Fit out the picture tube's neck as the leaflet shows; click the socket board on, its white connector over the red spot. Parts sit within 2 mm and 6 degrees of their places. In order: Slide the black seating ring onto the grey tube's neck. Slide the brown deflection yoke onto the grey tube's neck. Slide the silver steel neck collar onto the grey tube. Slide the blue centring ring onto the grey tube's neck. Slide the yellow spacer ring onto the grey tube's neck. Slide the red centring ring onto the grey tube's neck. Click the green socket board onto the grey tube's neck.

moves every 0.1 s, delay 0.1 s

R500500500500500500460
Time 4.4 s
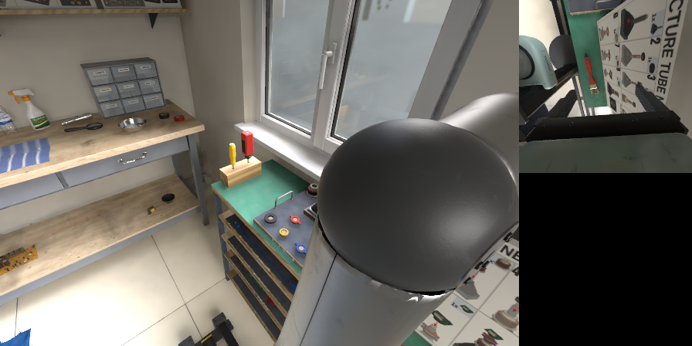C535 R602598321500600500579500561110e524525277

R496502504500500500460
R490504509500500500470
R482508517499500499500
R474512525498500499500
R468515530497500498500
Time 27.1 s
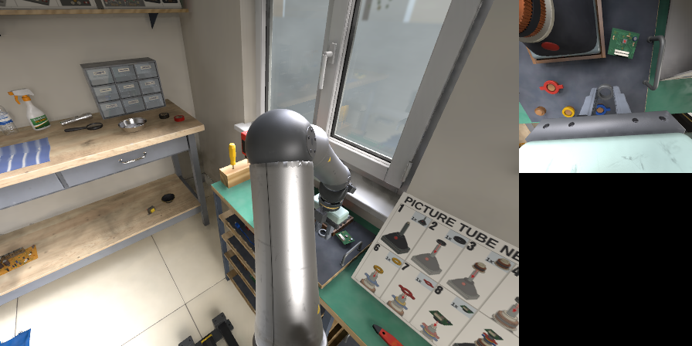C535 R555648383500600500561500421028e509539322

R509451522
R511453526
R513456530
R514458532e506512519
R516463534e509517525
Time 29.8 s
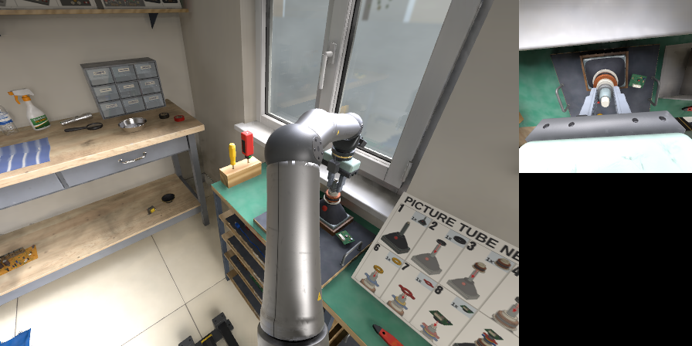C535 R567631412500600500561500421028e517552339

hold
hold
R500501500500500500517
hold
hold
hold
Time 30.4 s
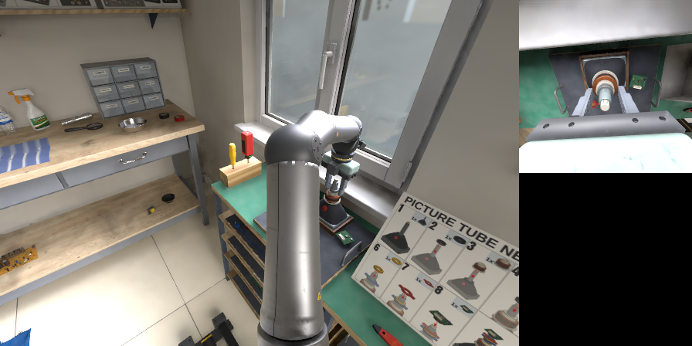C535 R567632412500600500561500421045e517553340

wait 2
R498496498
R495494494
R487498484
R479505475
R474510468
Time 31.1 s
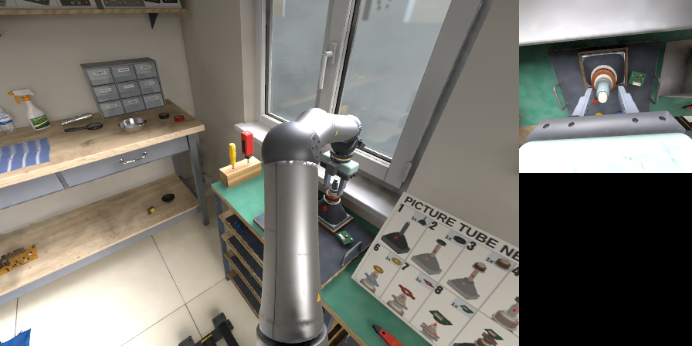C535 R565631408500600501561501421045e514549336

R472514465499500500529
R471518465
R471520465e485486476
R473522466
R473524467
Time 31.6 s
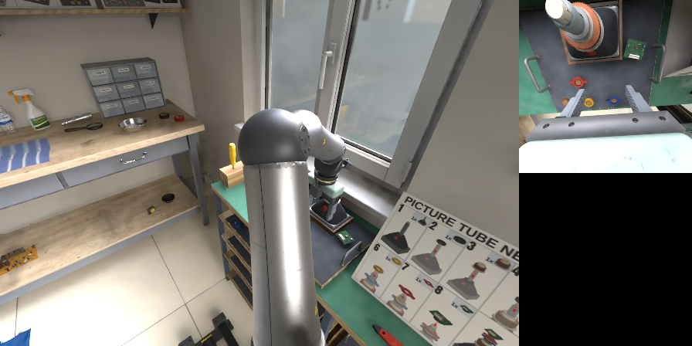C535 R549640390500600500561500421074e506539322

R476525471
R479525475
R486522483
R493516491
R497509496
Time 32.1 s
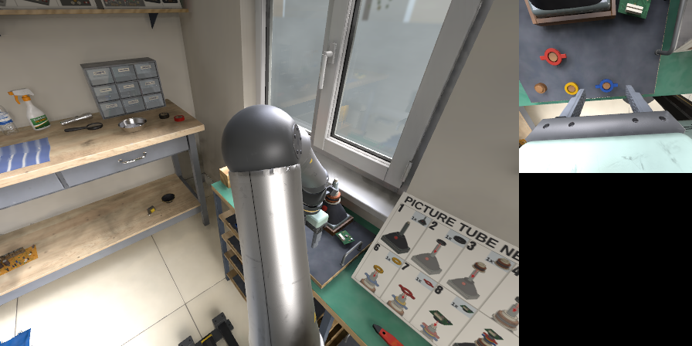C535 R538653376500600500561500421074e503536316

hold
R499501499
hold
hold
hold
R500508500
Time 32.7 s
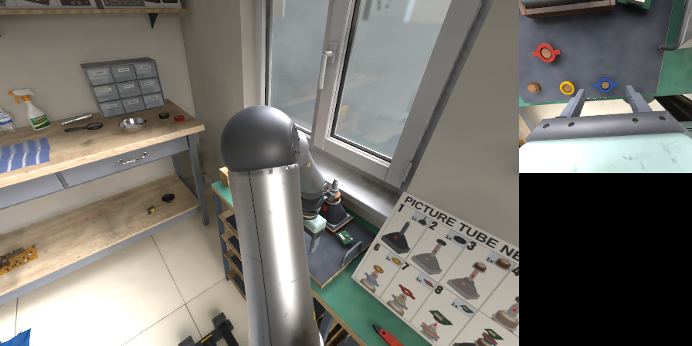C535 R537655374500600500561500421074e502536316

R499516500
R499520500
R500518499
R500511500
R500504500
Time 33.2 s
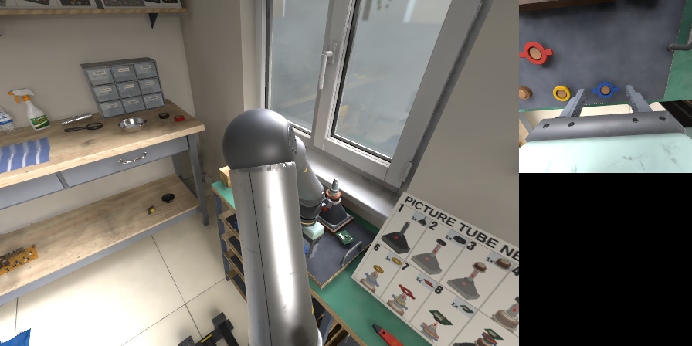C535 R536663374500600500561500421074e502539321

hold
hold
R500500500500500500466
hold
hold
hold
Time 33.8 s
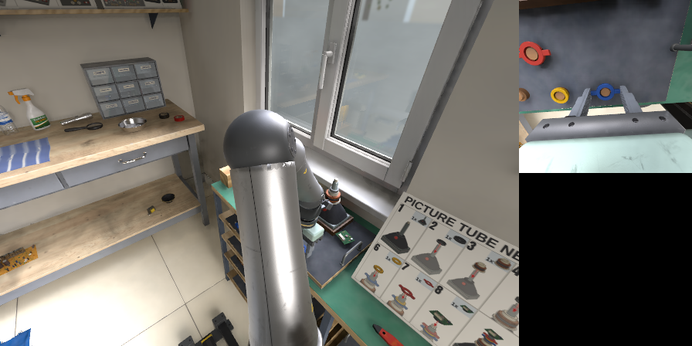C535 R536664374500600500561500421053e502540322

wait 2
R500491500
R501480501
R504468504
R507459509
R512454514
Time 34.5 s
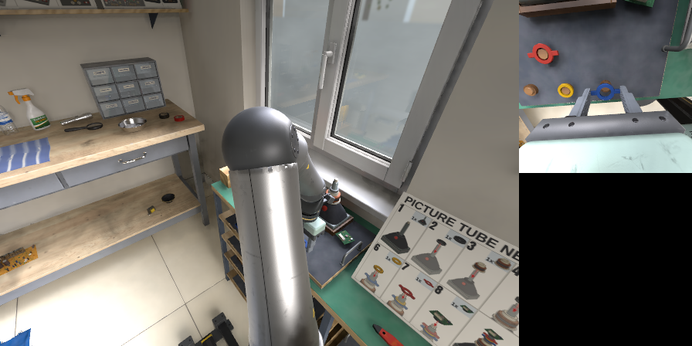C535 R537653376500600500561500421053e503536315

R516455519
R519457524
R521459526
R524462528
R525465530
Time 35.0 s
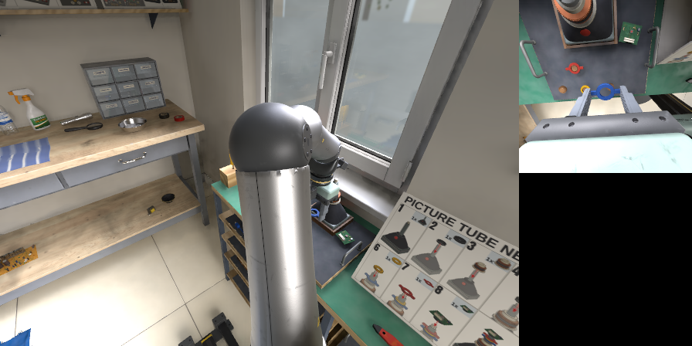C535 R547629387500600500561500421053e507536316

R526468532500501500500
R527471534
R529476535
R528482534
R522492527
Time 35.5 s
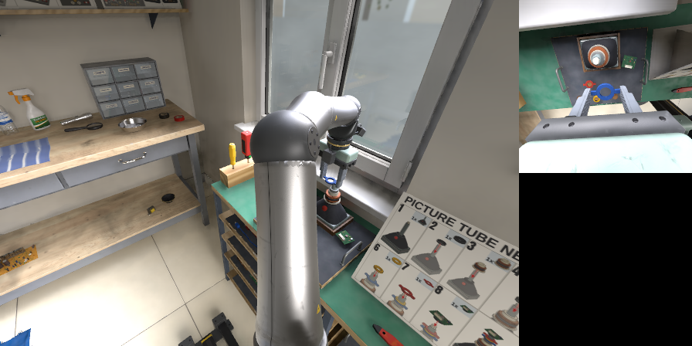C535 R561614403500600499560499420053e512543328

R514499518
R507501510
R503501504
hold
hold
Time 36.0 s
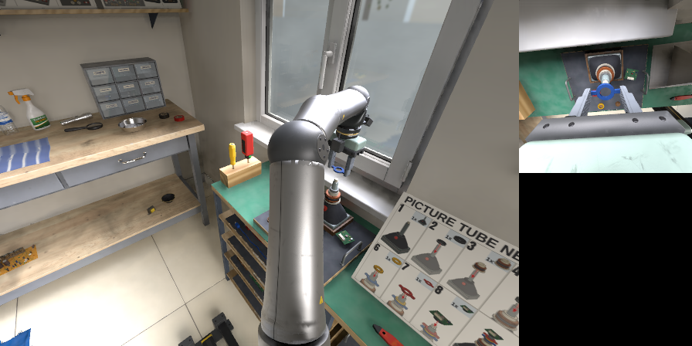C535 R568612412500600500560500420053e518550336

hold
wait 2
R500509500
R499517500500500499500e493502503
R499519500e493503503
R499518500e496503503
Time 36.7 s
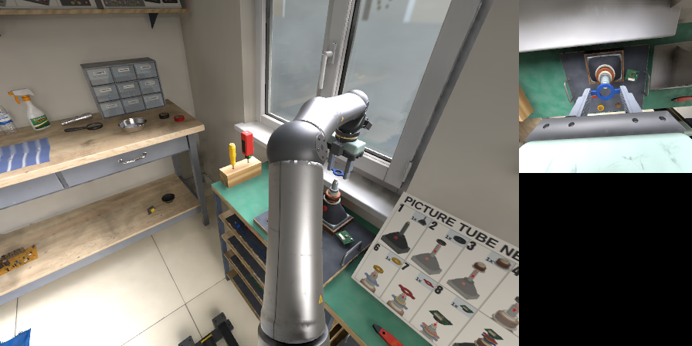C535 R567617412501600500560499420053e516551337

R501518499
R500518500
R500521500
R500524500
R500516500
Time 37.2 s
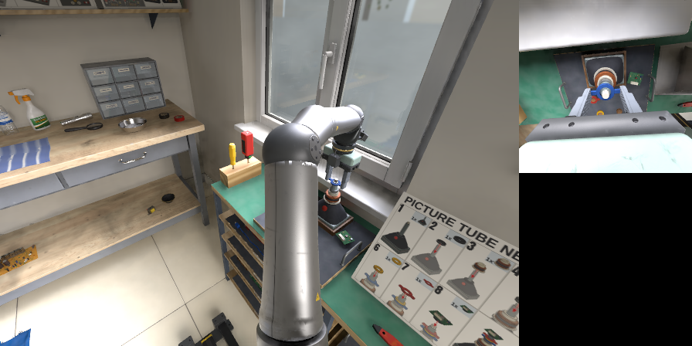C535 R567628412501600500560499420053e516553340

R500506500
hold
hold
R500501500500500500517
hold
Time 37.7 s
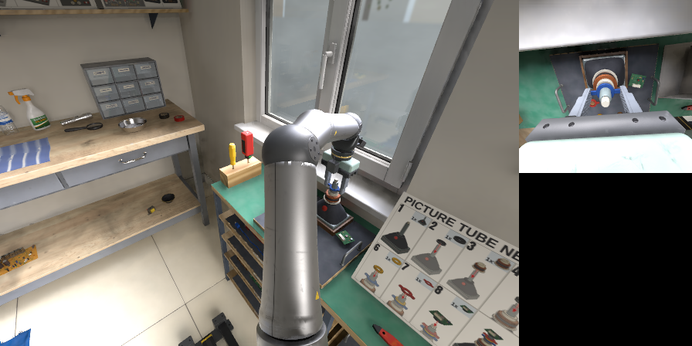C535 R567630412501600500560499420058e516553340

R500500500
hold
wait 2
R497494499
R492490496
R479492490
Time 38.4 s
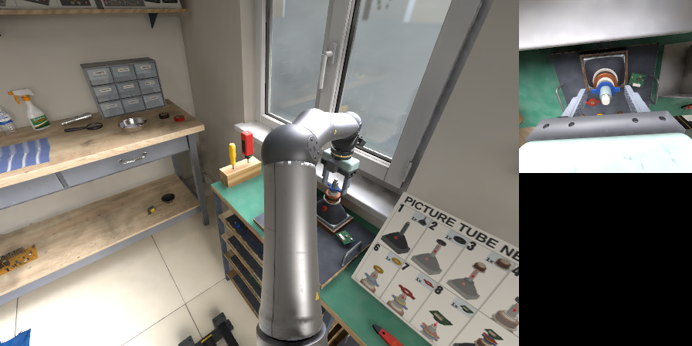C535 R566629411501600500560499420070e515552339

R467498485
R460505481
R458513480500500500482
R459520480
R461524481
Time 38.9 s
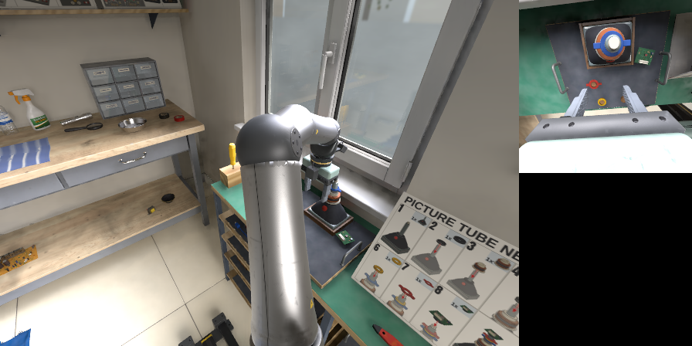C535 R547632402501600500560500420052e506544329

R462528482500500501500
R463531483
R468532485e484502496
R473531487e485504500
R482525492
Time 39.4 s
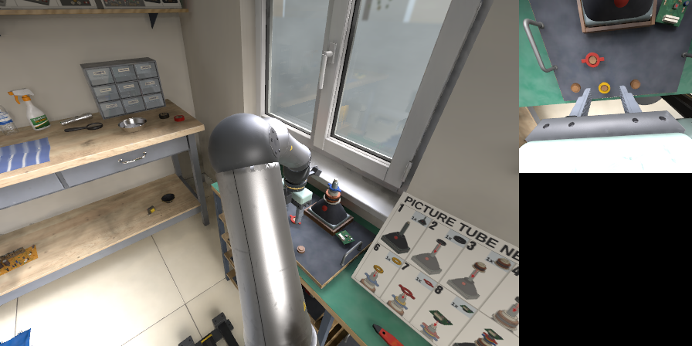C535 R528648393500600500560500420052e497541323

R491517496
R496510498
hold
R500501500
hold
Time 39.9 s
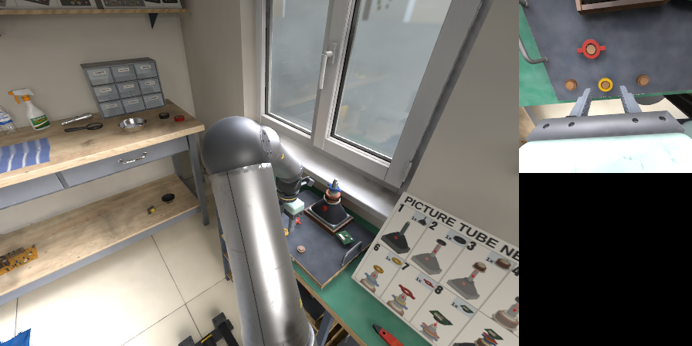C535 R524655391500600500560500420052e494543324

hold
hold
R500508500
R500516500
R499519500
R499518499
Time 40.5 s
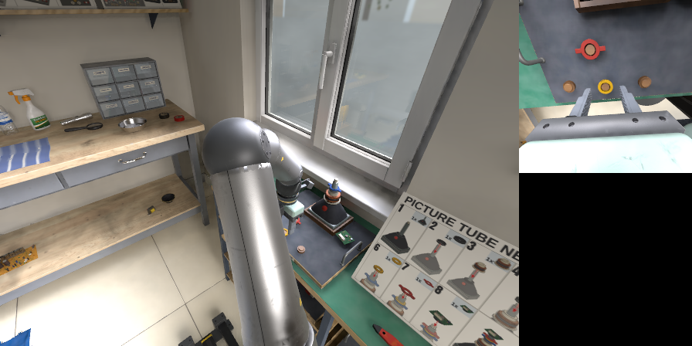C535 R524658391500600500560500420052e494544326

R500512499
hold
hold
R500500501500499500466
hold
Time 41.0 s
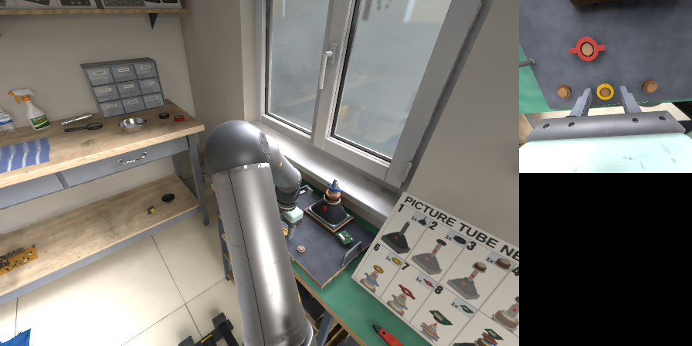C535 R524663391500600500560500420052e494546329

R500500500
hold
hold
hold
R500491500
R501481500
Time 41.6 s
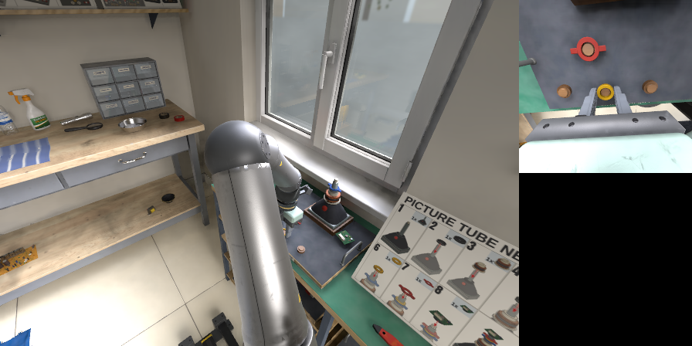C535 R524663391500600500561500421031e494546329

R505468502
R510458505
R516454508
R522455511
R527457513
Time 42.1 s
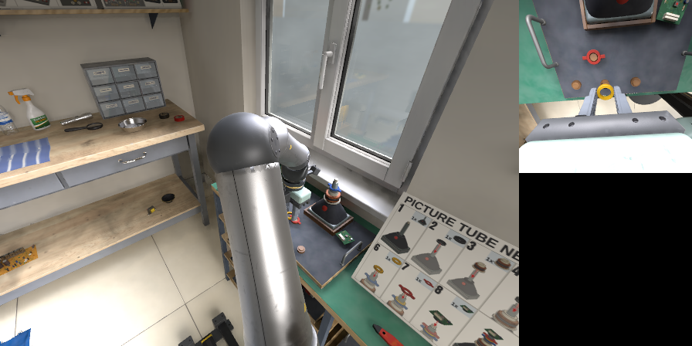C535 R530640395500600500561500421031e498540321

R531459514
R533462515
R535465517
R537467518
R538470518
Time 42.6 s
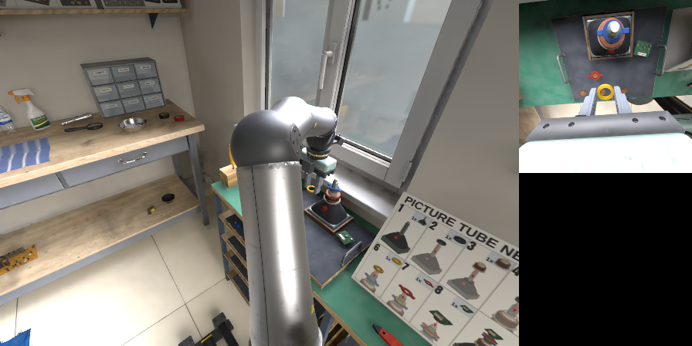C535 R547621402500600500561500421031e504541324

R539476519
R539482519
R531491515
R520499509
R510501505
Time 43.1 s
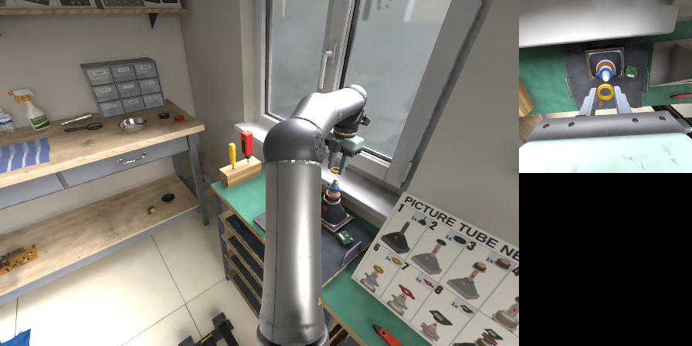C535 R566611411500600500561500421031e516548335

hold
hold
R500501500
hold
hold
hold
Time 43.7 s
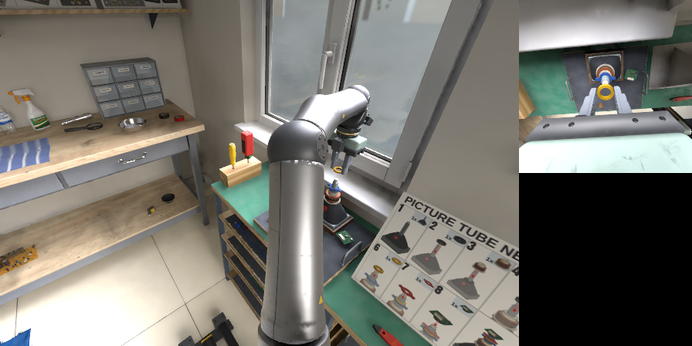C535 R568611412500600500561500421031e518550336

R500508500
R500516500500500499500e494503503
R500519501
R500519500
R501519500
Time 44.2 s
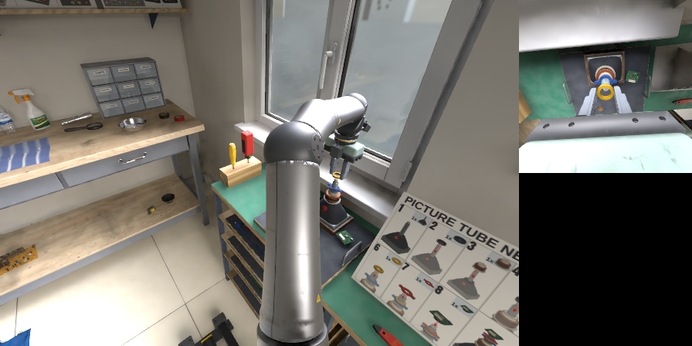C535 R568618412501600500561499421031e516551338

R500518500
R500519500
R500518500
R500513500
R500505500
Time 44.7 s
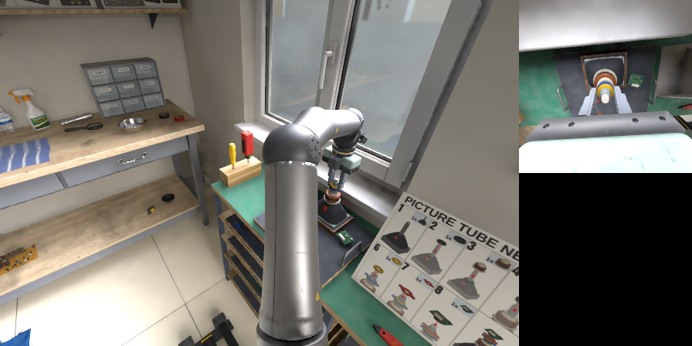C535 R568628412501600500561499421031e516553340

hold
hold
R500501500500500500517
hold
hold
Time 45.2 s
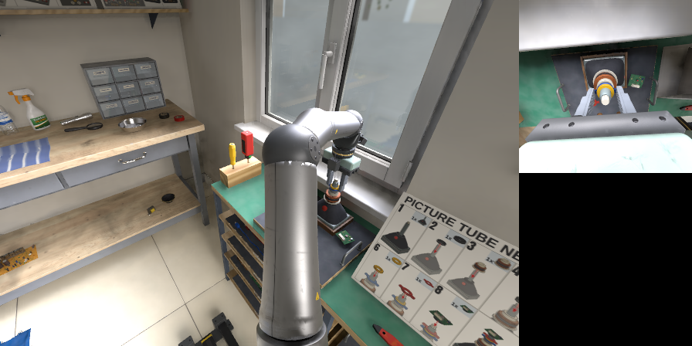C535 R568629412501600500561499421048e516553340

hold
hold
hold
R497495499
R492492498
R480498497
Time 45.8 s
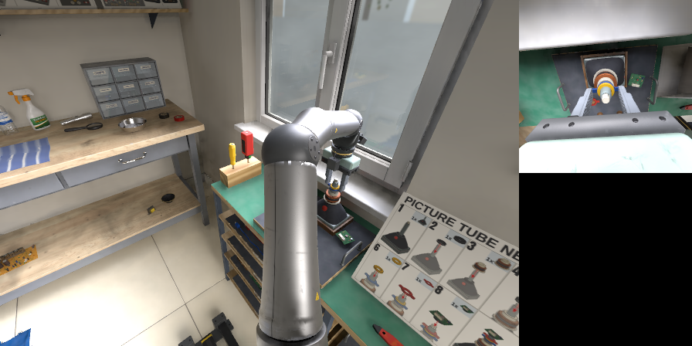C535 R567627412501600500561500421048e515552339

R468509495500500500526
R462519494
R462527493
R464532494500500501500
R466534494
